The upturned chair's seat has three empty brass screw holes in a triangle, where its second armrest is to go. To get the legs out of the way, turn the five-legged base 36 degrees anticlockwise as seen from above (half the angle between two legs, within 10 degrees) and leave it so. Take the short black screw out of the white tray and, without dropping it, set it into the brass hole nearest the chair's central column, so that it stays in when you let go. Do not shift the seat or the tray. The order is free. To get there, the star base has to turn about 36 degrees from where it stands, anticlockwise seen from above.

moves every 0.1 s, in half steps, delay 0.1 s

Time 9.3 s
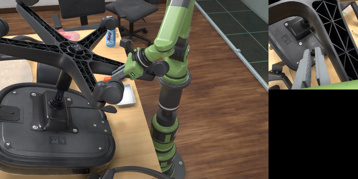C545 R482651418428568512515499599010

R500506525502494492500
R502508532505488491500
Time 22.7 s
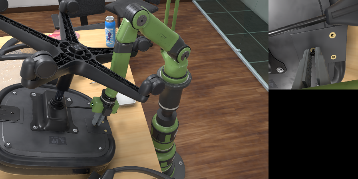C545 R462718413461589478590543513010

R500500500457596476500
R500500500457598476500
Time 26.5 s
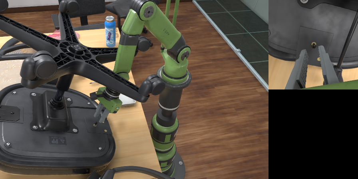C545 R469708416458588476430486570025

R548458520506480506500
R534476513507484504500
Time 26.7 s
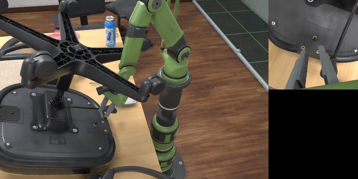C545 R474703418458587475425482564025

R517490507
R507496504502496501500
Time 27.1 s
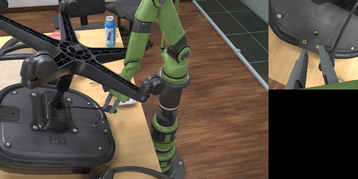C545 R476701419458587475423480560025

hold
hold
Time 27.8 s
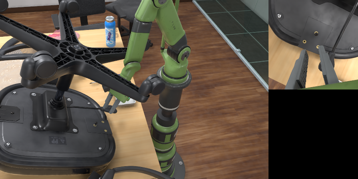C545 R476701419458587475423480560025

done
